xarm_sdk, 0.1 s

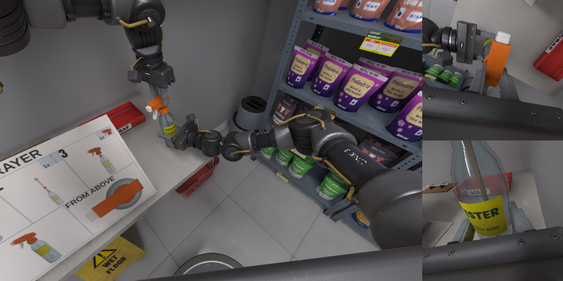R 623 123 77, 55 82 -17, 83 -56 1, 57. L 614 109 229, 0 0 -100, 56 83 0, 23. Base. Camera 126 -8 593, 63 -6 -77, -10 -100 0
right.set_servo_cartesian([623.2, 123.0, 76.7, 178.2, -80.5, 57.8])
right.set_gripper_position(438)
left.set_servo_cartesian([613.9, 109.0, 229.0, 179.9, 0.1, 145.7])
left.set_gripper_position(179)
base.move(0.0, 0.0, 0.0)

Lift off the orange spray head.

right.set_servo_cartesian([623.9, 122.9, 75.7, 179.2, -80.1, 56.8])
right.set_gripper_position(355)
left.set_servo_cartesian([614.2, 109.0, 229.8, 180.2, -0.3, 145.7])
left.set_gripper_position(99)
